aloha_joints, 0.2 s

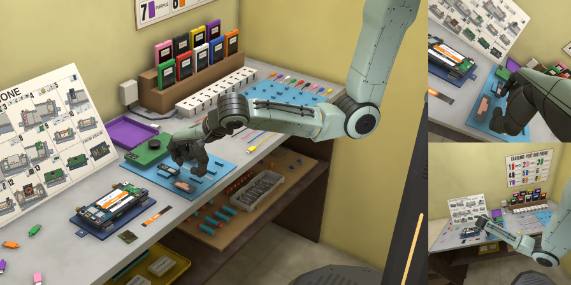R joints -53 2 106 -34 -86 57, 451 307 54, 6 0 -100, 99 -15 5, 18, tips 22 30 128, 23 82 131, 8 53 90, -13 48 80. Torso joints 682. Camera -282 1248 874, 48 -70 -52, -82 -57 1
[-0.920, 0.028, 1.847, -0.601, -1.502, 1.000, 0.16, 0.022, 0.030, 0.128, 0.023, 0.082, 0.131, 0.008, 0.053, 0.090, -0.013, 0.048, 0.080, 0.682]

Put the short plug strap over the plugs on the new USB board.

[-0.887, -0.077, 1.940, -0.577, -1.489, 0.975, 0.16, 0.022, 0.030, 0.128, 0.023, 0.082, 0.131, 0.008, 0.052, 0.089, -0.013, 0.049, 0.080, 0.682]
